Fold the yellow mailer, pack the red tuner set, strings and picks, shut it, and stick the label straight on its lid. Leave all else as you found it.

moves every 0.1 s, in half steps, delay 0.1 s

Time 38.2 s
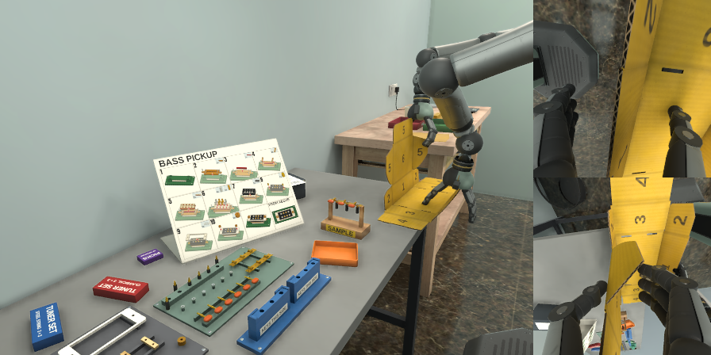C518 R642584594488596474579493439041t500471644i523530646m500530646r477531646e720499633 L653630540489599509420486558126t500578644i523426647m500426647r477426647e611518494

R497500502t500516495i500492499m500492499r500493499e482490496
R496498501503500498500t500514495i500494498m500493498r500493498
R497498500t500515495i500490498m500490498r500490498
Rt500512496i500491498m500491498r500491498
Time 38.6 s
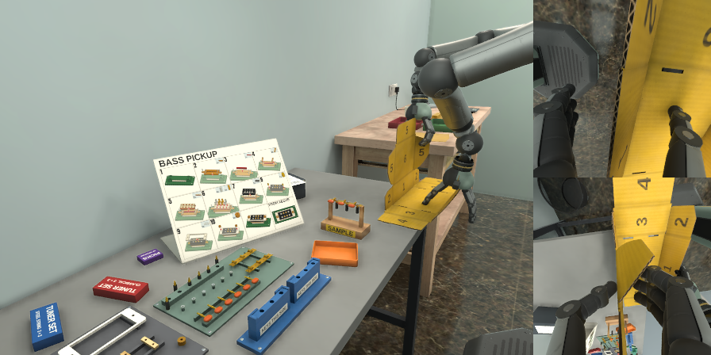C518 R641584595490597476578493438019t500486641i523523645m500522645r477523645e717497632 L653630540489599509420486559126t500578644i523426647m500426647r477426647e611519494

R500498500t500504500i500495500m500497501r500497501
Rt500503500i500495500m500497501r500497501
Rt500504500i500494500m500498501r500497501
Rt500506498i500494499m500496499
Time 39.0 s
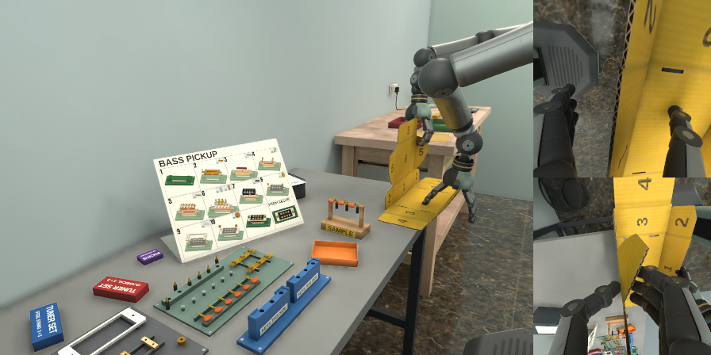C518 R641584595490597477578493438009t500489641i523518645m500516645r477517645e717496632 L653630540489599509420486559126t500578644i523426647m500426647r477426647e611519494

Rt500508498i500493499m500496499r500496499 Lt500473508
Rt500509496i500493498m500496499r500496499
Rt500510496i500492498m500496499r500496499
Rt500510495i500492497r500496499
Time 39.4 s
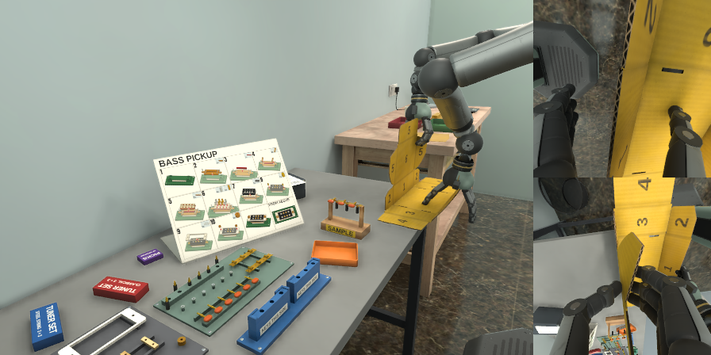C518 R641584595490597477578493438002t500492641i523516645m500512644r477513644e717496632 L653630540489599509420486558126t500578644i523426647m500426647r477426647e611519494

Rt500511495i500490497m500495499r500495499
Ri500490497
Rt500508497i500492499r500497500
Rt500505498i500495499m500498500r500498500
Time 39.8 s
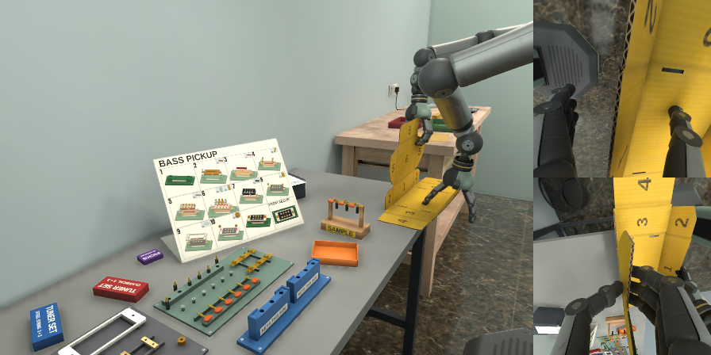C518 R641584595490597477578493438000t500494641i523513645m500510644r477511644e717496632 L653630540489599508420486558126t500578644i523426647m500426647r477426647e611519494

Rt500506498i500496500m500497500
Rr500497499
R500500497500492500500t500513494i500493498m500493498r500494498
R500500497500480500500t500517490i500490496m500491496r500492496
R499500496500462500500t500516491r500493497e470472489
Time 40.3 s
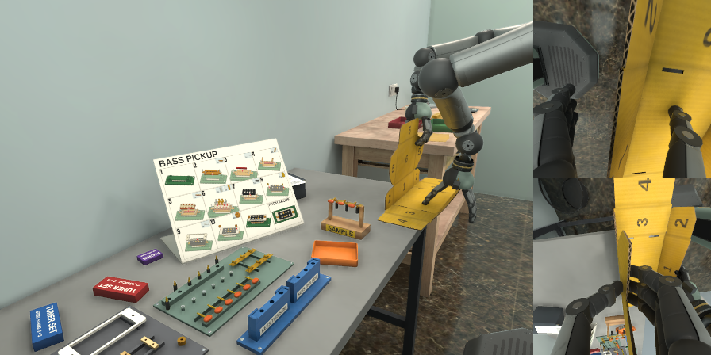C518 R641584595491597476580493440000t500494642i523513646m500510645r477510645e717496632 L653630540489599508420486558126t500578644i523426647m500426647r477426647e611519494

R498500497500444500500t500514493i500491497r500493498
R498498497500434500500t500513493i500493498m500489496r500495499
R499498496500432500500t500514492m500487495r500496499
R499498496500438500500t500517490i500492497m500484493r500497499e455470471
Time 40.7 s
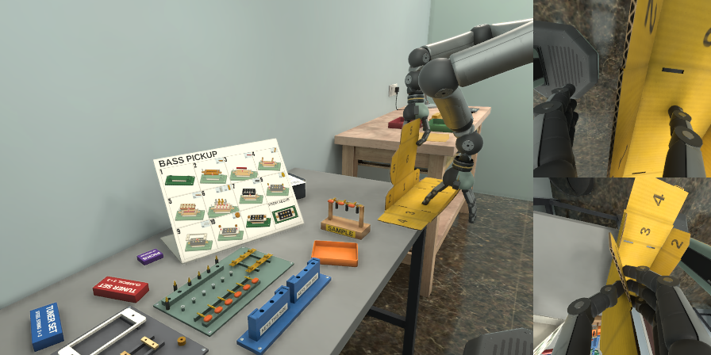C518 R641584595500597474596493474000t500496641i523509645m500512645r477506643e710491629 L653630540489599509420486558126t500578644i523426647m500426647r477426647e611518494

R502498496500454500500t500519488i500490496m500482492r500495497e463464475
R502498499500482500500t500520487m500480491r500495497 Le506508501
R502500499500516500500t500521487i500489496m500479491r500495498e505498507
R503498500501546502500t500511494i500495498m500489496r500499500
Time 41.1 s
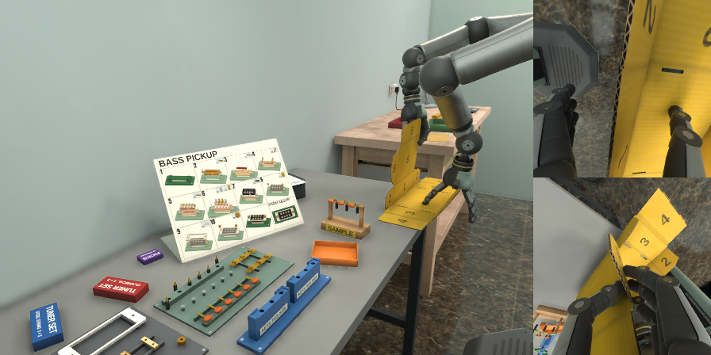C518 R641584594508597476600493505000t500497641i523509645m500514646r477501641e703486625 L653630540489599508420486559126t500578644i523426647m500426647r477426647e612518494

R501500504501572502500t500499500i500501500m500499500r500502501 L509522489t500472509
R501500504500580500500t500498500i500503500m500501500r500501500
R501500502500574500500i500503500r500500499
R502502499500552500500t500500499i500502500m500502500r500499499
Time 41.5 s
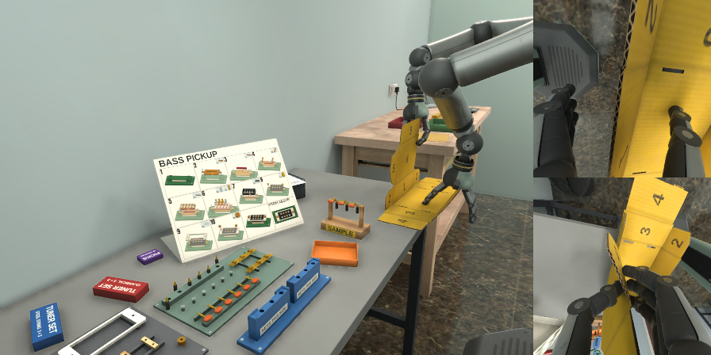C518 R641584595496597475591493460001t500494642i523509645m500513646r477506643e712489630 L653630540489599509420486559126t500578644i523426647m500426647r477426647e611518494

R502502499500526500500t500500499i500502500m500502500 Lt500471508
R502502496t500497500i500505501m500506500r500501499 Lt500470508
R504502495t500488501i500510501m500509500r500509501
R505502494t500481502i500513501m500512500r500517502 Lt500470508
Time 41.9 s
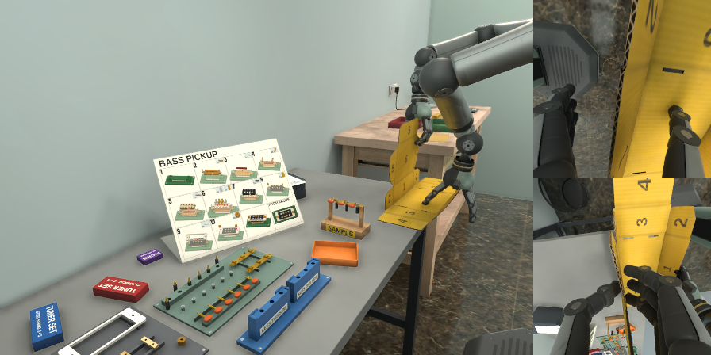C518 R641584595490597476579493439007t500491642i523512645m500516646r477509643e716491632 L653630540489599509420486558126t500578644i523426647m500426647r477426647e611518494

R505500494t500474502i500515501m500512500r500520503 Lt500470508
R504498495t500472501i500514501m500512501r500517503
R505500497t500473499i500513501m500512501r500513502 Lt500470508
R503500498497502502500t500475497i500513500m500513500r500512500 Lt500469508
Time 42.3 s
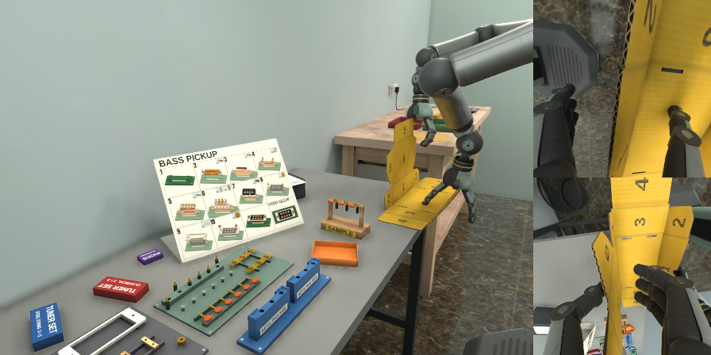C518 R642584594490597477579493439042t500469644i523527646m500529646r477527646e716492632 L653630540489599509420486558126t500577644i523426647m500426647r477426647e611518494

R502502499489506508500t500478497i500513500m500513500r500512500
R500504497477510516500t500480497i500513500m500513500r500512500
R500508497463518527500t500493500i500510500m500510500r500510500
R499508498453524531500t500503502i500505500m500505500r500505500 Lt500469508
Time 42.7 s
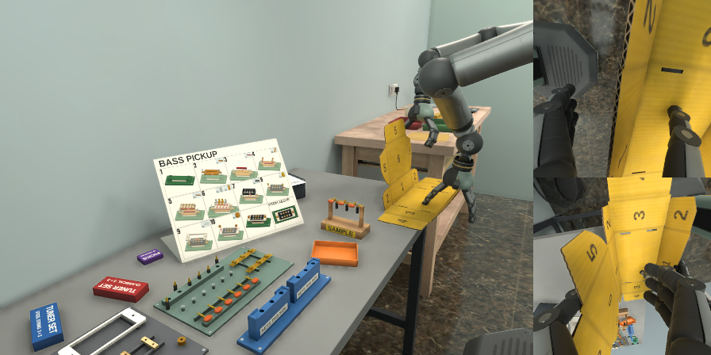C518 R642585593484594469576492436083t500443642i523542647m500544647r477541647e723495635 L653630540489599509420486558126t500577644i523426647m500426647r477426647e611518494

R500510500449528532500t500507503i500505500m500505500r500505500
R496510501447530526500t500506503i500506500m500505500r500506500
R489512505448530513500t500504503i500504500 Lt500468508
R468514520445536502500t500503502m500501500
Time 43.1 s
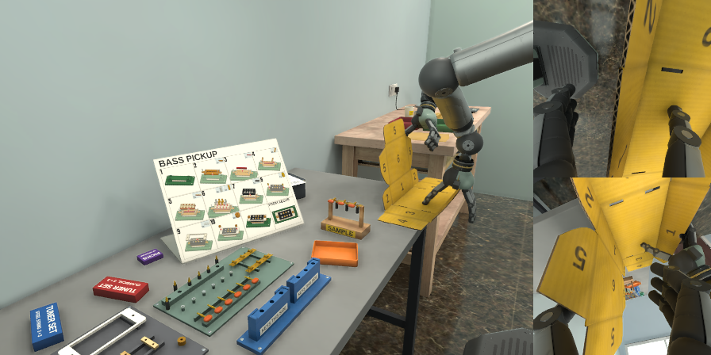C518 R641586593457571444565481426089t500444644i523549647m500551647r477548647e743507638 L653630540488599509420486558126t500577644i523426647m500426647r477426647e611518494

R444516538442542495500t500502501
R441526545449540490500t500499500i500503500m500502500r500504500
R456532539462532488500t500497500i500504500
R484530543474524491500m500503500 Lt500468508
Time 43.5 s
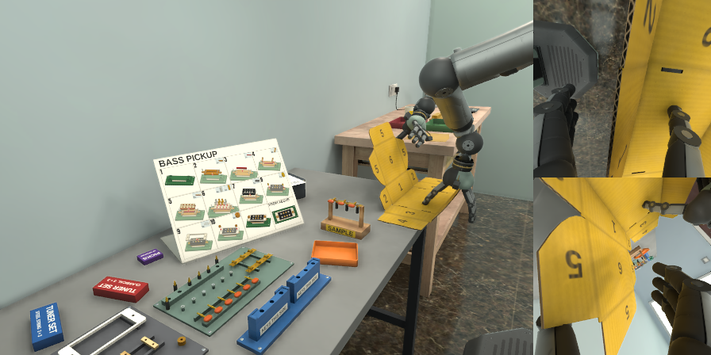C518 R630587600441548435544452424088t500446645i523552647m500552647r477552647e743518634 L653630540489599509420486558126t500577644i523426647m500426647r477426647e611518494

R520528559483518493500t500493500i500506500m500505500r500505500
R543522570489512495500t500488499i500508500m500508500r500508500
R547512572t500487499i500510500m500511500r500511500
R547516560501494502500t500489499i500511499m500511499r500511499
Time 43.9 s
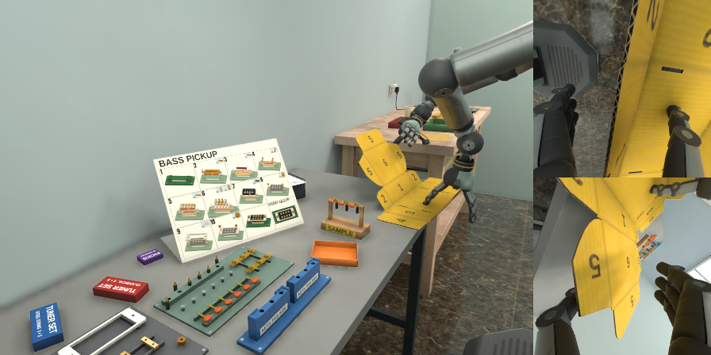C518 R631592613436544437531441426100t500440646i523558647m500558647r477558647e743521633 L653630540488599509420485559126t500576645i523426647m500426647r477426647e611518494

R549522544508474504500t500492499m500508499
R550526528516454508500t500496500i500505500r500504500
R549526517523438511500i500502500r500502500
R550528511525432511500t500502500i500499500m500499500r500499500e369472471
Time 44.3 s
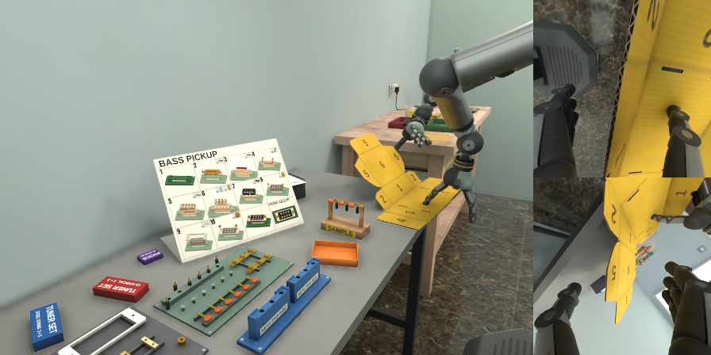C518 R643597624446546429547446430121t500429645i523569646m500568647r477568646e736517634 L653630540488599509420486558126t500576645i523426647m500426647r477426647e611518494

R550528504528432512500t500498500i500501500m500502500r500502500e390482463
R547530493529440509500t500499500r500502500
R544536483523458505500t500494500i500505500m500505500r500505500
R539544475517478503500i500504500m500504500r500504500
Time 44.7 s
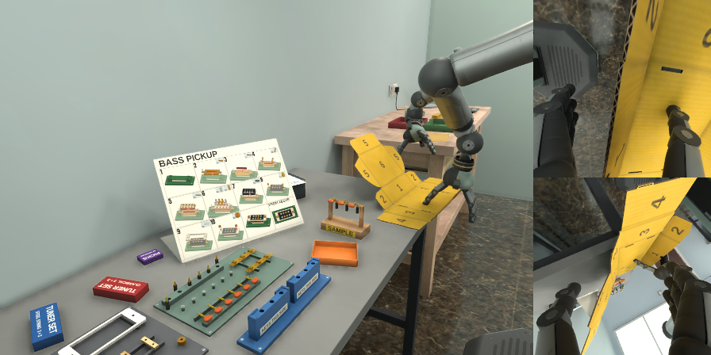C518 R654604625479557421580464452124t500429645i523570646m500570646r477570646e716511628 L653630540489599509420485559126t500575645i523426647m500426647r477426647e611518494

R534552468514492502500
R530552466514498502500
R523542474511498502500
R514526482508498501500 Lt500470508
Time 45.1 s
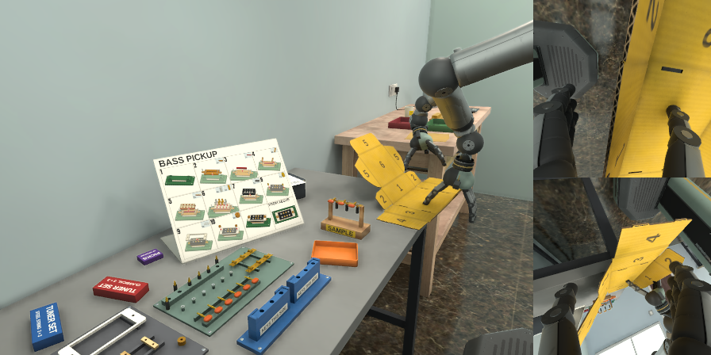C518 R662615619485565426585471457126t500424645i523574646m500574646r477574646e721511631 L653630540488599509420485559126t500575645i523426647m500426647r477426647e611518494

R505512489
hold
hold
R492500481499502498500t500501500i500499500m500499500r500499500
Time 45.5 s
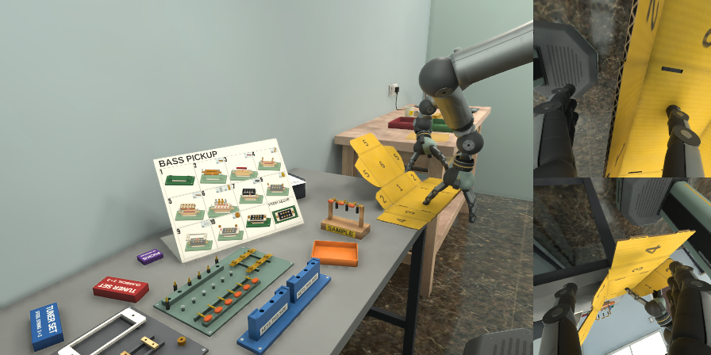C518 R664619617485568428586473456126t500424645i523574646m500574646r477574646e723512631 L653630540488599509420485559126t500575645i523426647m500426647r477426647e611518494

R486502463498504497500t500503502i500498501m500498501r500498501 Lt500471507
R485504452498506497500t500507503i500496502m500496502r500496502
R489500447498506497500t500501500i500499500m500499500r500499500
R508490453499502496500
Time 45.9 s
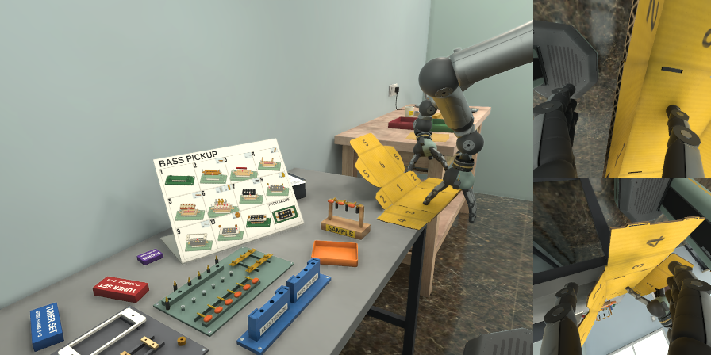C518 R662619610484567428584471454126t500426646i523572647m500572647r477573647e724512631 L653630540488599509420485559126t500575645i523426647m500426647r477426647e611518494

R528480460503500493500
R540472459505498494500t500499499
R542470453510494493500
R528472443515492494500
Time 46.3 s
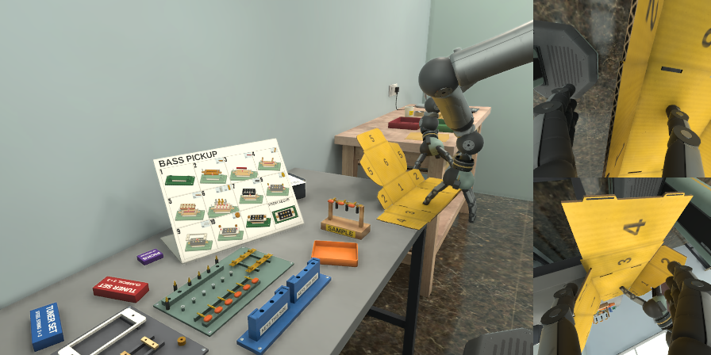C518 R666616601486569429583469453126t500424644i523572647m500572647r477572647e731508635 L653630540488599509420485559126t500575645i523426647m500426647r477426647e611518494

R506476437521494495500 Lt500472507
R478484435525492494500t500503501
R463490441526492491500
R474490464524494493500
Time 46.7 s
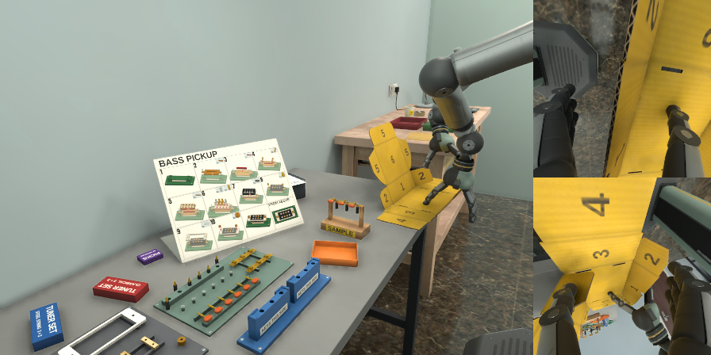C518 R669611589492580440584473453126t500424644i523572647m500572647r477572647e733503637 L653630540488599509420485558126t500575645i523426647m500426647r477426647e611518494

R505488489522498497500t500503501
R549486517521502505500t500502501
R580490533525506514500
R580500529539508524500t500500501
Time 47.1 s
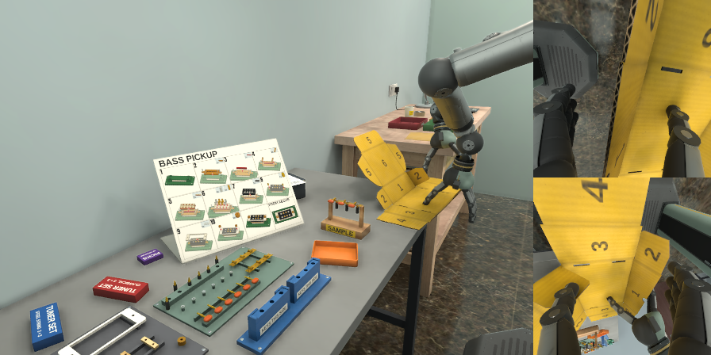C518 R670609586494589455584480449126t500427645i523572647m500572647r477572647e732499637 L653630540489599509420485559126t500575645i523426647m500426647r477426647e611518495

R561510513551510530500t500499500
R538518502556512534500e557518501 Lt500472507
R512528496552512534500
R493534493548510532500 Lt500472507
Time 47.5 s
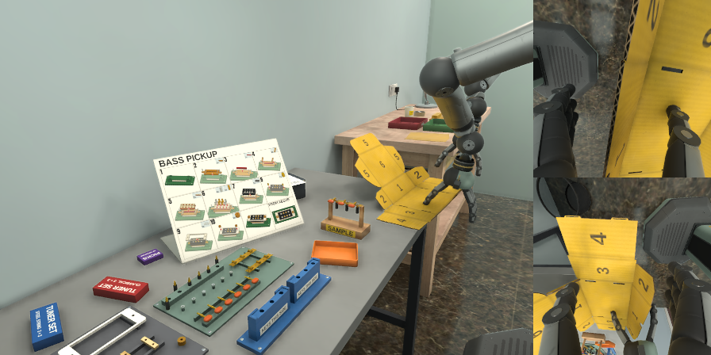C518 R683611591472595489580517442126t500426645i523572647m500572647r477572647e752499640 L653630540488599509420485558126t500575645i523426647m500426647r477426647e611518494

R487530502536508523500e503564483
R479514515520506510500e504538492
R465500527506502501500
R455496530497500495500 Lt500473507
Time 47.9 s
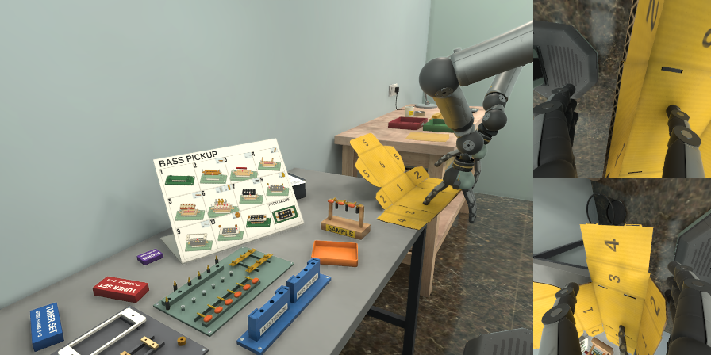C518 R680616593456589515571544445126t500426645i523572647m500572647r477572646e753510638 L653630540488599509420485559126t500575645i523426647m500426647r477426647e611518494

R448498530490500493500
R443502523482498486500
R444504511472498478500r500497502
R450508496466500473500
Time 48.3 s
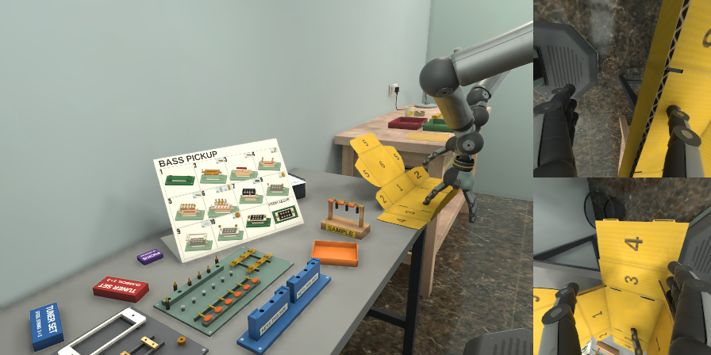C518 R671615598462592507575535443126t500426645i523572647m500572647r477575646e746507638 L653630540488599509420485559126t500576645i523426647m500426647r477426647e611518494

R459506480469500473500r500497502
R464500467479496481500r500497501
R471498457486492488500
R476498449494488492500
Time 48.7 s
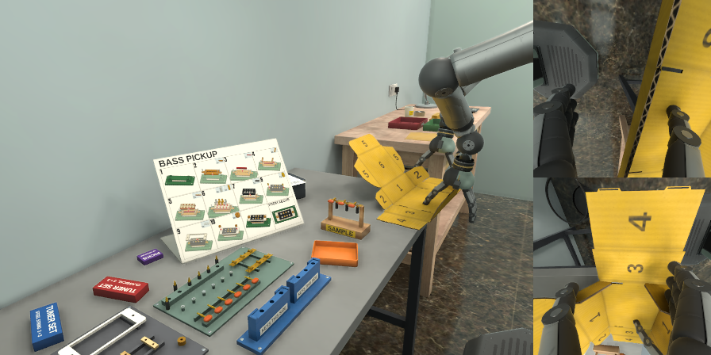C518 R662617595479597486580509440126t500426645i523572647m500572647r477572647e733507636 L653630540489599509420485559126t500576645i523426647m500426647r477426647e611518494

R479502446500488493500e438502478
R477506447506492491500
R479512456507496490500
R483518470505498489500r500501499
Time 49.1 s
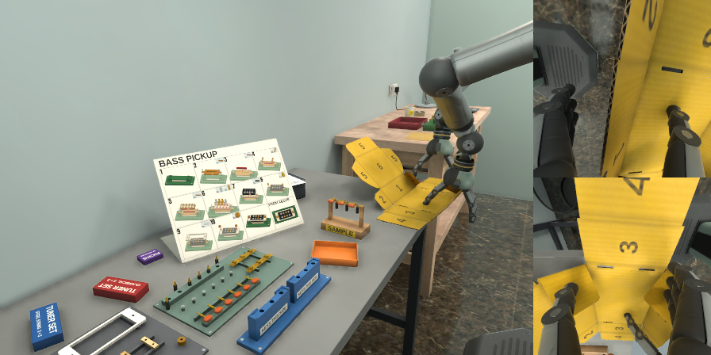C518 R658617584486598484584503446126t500425645i523572647m500572647r477571647e720507631 L653630540488599509420485558126t500576645i523426647m500426647r477426647e611518494

R494518485503498490500
R500514493503500493500
R507498507496502498500r500502499
R520472525489502505500
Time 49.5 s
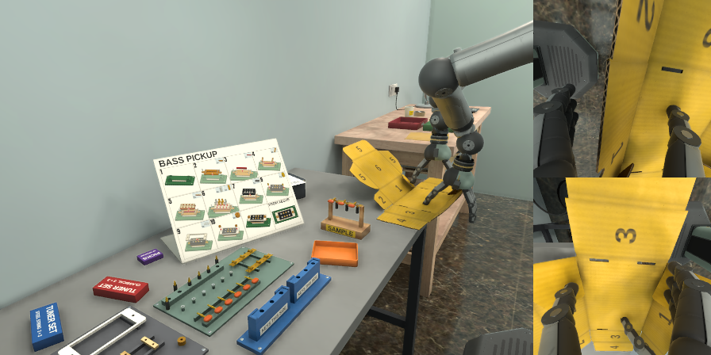C518 R656621580493599487585499447126t500426645i523572647m500572647r477571647e712510627 L653630540489599509420485559126t500576645i523426647m500426647r477426647e611518494

R535456549478504513500
R550460570464506521500r500502500
R557470580455510523500r500501500
R552480566455518513500
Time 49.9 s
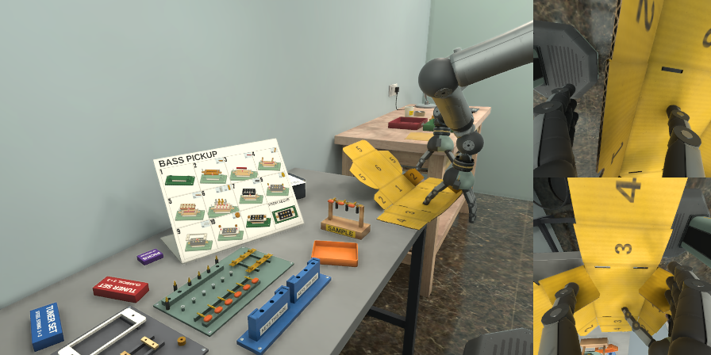C518 R662613589484594471583497445126t500426645i523572647m500572647r477573646e732506636 L653630540489599509420485559126t500576645i523426647m500426647r477426647e611518495

R545488546459528497500t500501500r500499500
R541490530458544483500t500504501i500498501m500498501r500497501
R545492522456558473500t500501500i500499500m500499500r500498500
R549494514454570464500t500503501i500498501m500498501r500497501e561504496
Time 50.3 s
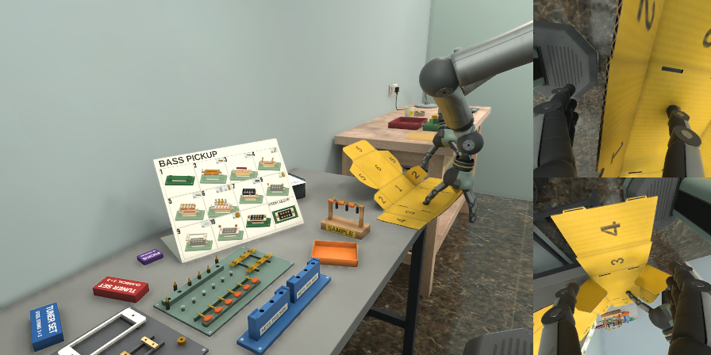C518 R673610601474581447569477431126t500427645i523572647m500572647r477572646e753506639 L653630540489599509420486558126t500576645i523426647m500426647r477426647e611518494

R549496507455576458500t500499500i500501500m500501500r500499500
R548496502456578455500t500501500i500500499m500500499
R542496500459576456500t500506502i500497501m500497501r500497501
R537496496464568460500t500515504i500492502m500492502r500492502
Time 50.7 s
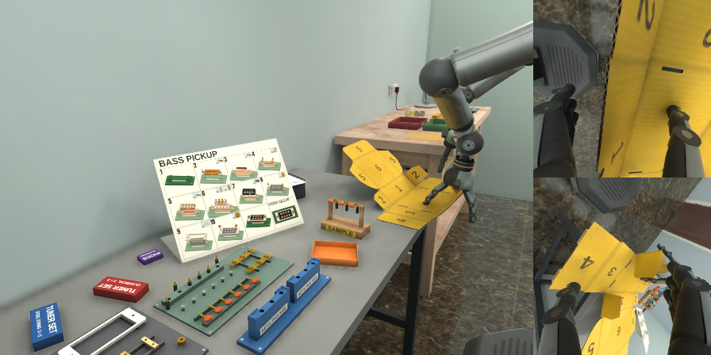C518 R683608603465571439513439422126t500428646i523571647m500571647r477570647e768507637 L653630540488599509420485559126t500576645i523426647m500426647r477426647e611518494

R528496495471554467500t500498499i500501500m500501500r500501500 Lt500473508
R519498496480538475500t500498499i500501500m500501500r500501500
R512500496487524485500t500502500i500499500m500499500r500499500
Rt500512502i500493501m500493501r500493501
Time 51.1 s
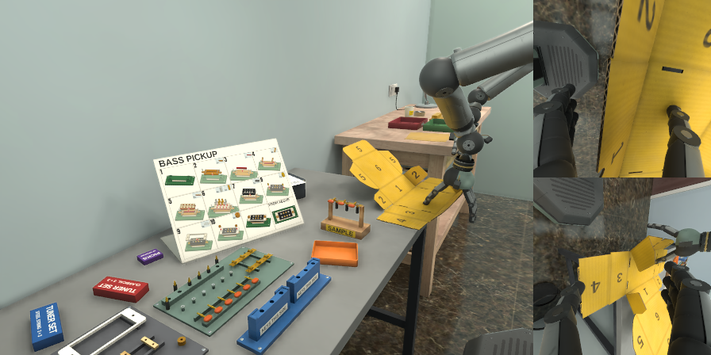C518 R689608603457567440466426442118t500433647i523569648m500569648r477568648e778507635 L653630540489599509420486559126t500576645i523426647m500426647r477426647e611518494

Rt500497498i500502499m500503499r500502499
Ri500503499m500503499r500503499
R499498498500500500500m500504498
Ri500501499r500502499 Lt500472507
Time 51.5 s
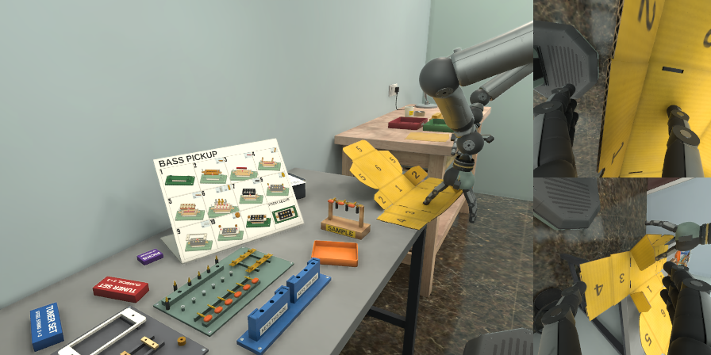C518 R690608603456567440461426446116t500434647i523568648m500569648r477567648e779507635 L653630540489599509420486559126t500576645i523426647m500426647r477426647e611518494

R499504498498502501500
R501524502493510507500
R503542505487520512500
R506550508483524514500
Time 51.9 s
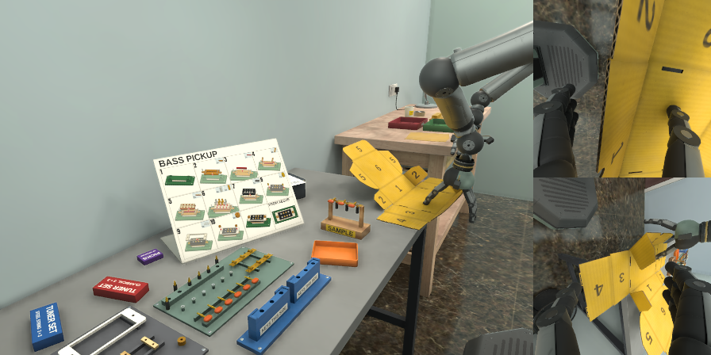C518 R690610603453564440461423449121t500430645i523569647m500569646r477569647e779508634 L653630540489599509420486559126t500576645i523426647m500426647r477426647e611518494

R499546506484520516500
R482526488491512509500
R467508472
R461500466
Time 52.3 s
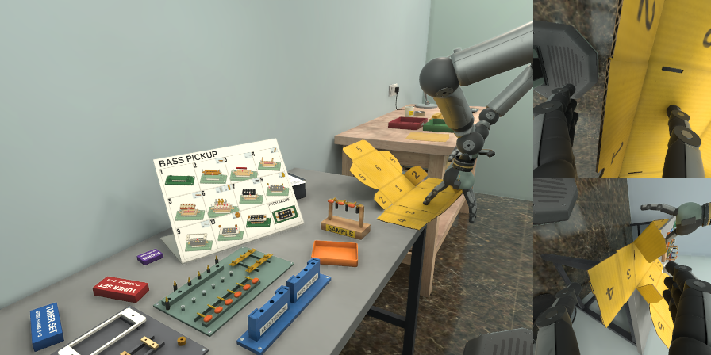C518 R689619603439553441462415463122t500430645i523569647m500569646r477569647e779516632 L653630540488599509420486558126t500576645i523426647m500426647r477426647e611518494

R468494469
R482474481
R486452483500498503500t500505502
R486436480t500508503e510468507
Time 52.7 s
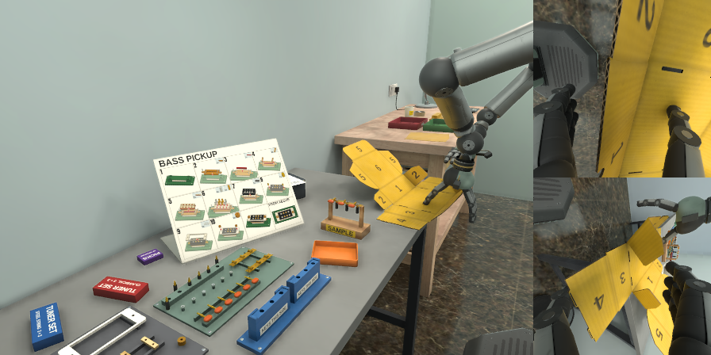C518 R684617599439554442461416463126t500423642i523569647m500569646r477569647e778517632 L653630540488599509420485558126t500576645i523426647m500426647r477426647e611518494

R481428477497496502500t500509504
R477424472497492502500t500509504
R472426468498490501500t500508504
R461430466500490500500t500507503
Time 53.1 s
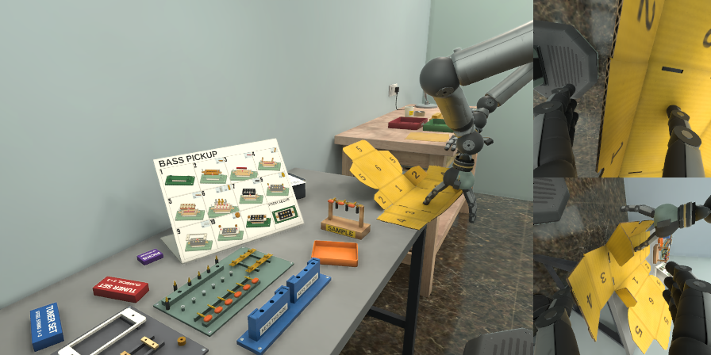C518 R681602595441554440462416462124t500428644i523569647m500569646r477569647e781509633 L653630540489599509420486558126t500576645i523426647m500426647r477426647e611518494

R450438464502492499500
R440448461503494498500
R434458459505494497500
R431468456507496495500t500502500
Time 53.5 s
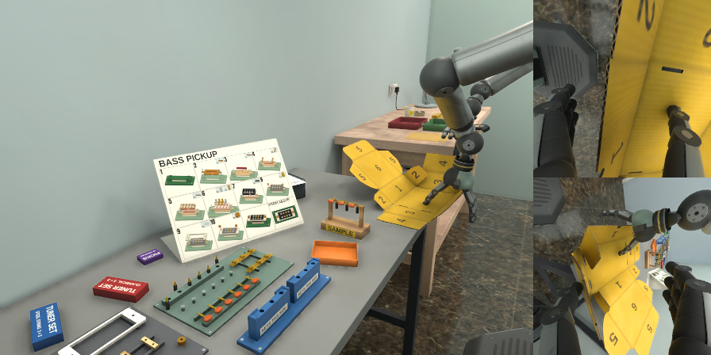C518 R672589588445556438463417459119t500432646i523569647m500569646r477569647e777508635 L653630540488599509420485559126t500576645i523426647m500426647r477426647e611518494

R431478451508498494500t500501500
R432492443511500492500e423514509
R444498449513500491500t500500499
R482496486515500490500t500499499
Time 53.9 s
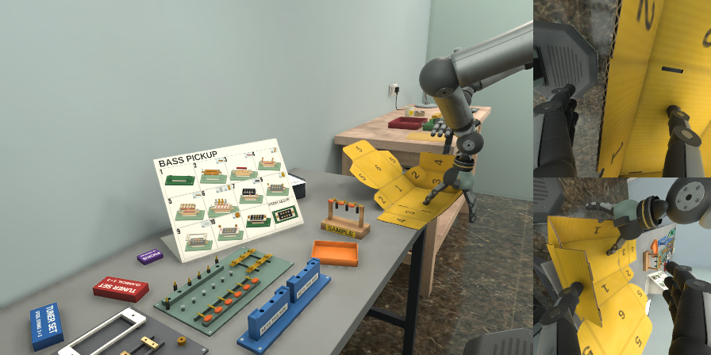C518 R657585577449562440459422453119t500432646i523569647m500569646r477569647e762511637 L653630540488599509420485559126t500576645i523426647m500426647r477426647e611518494

R521486522518494487500
R543464533524476483500t500499500
R547454521531458478500 L508524487
R530472491539446479500 L502520486487504485500t500473508
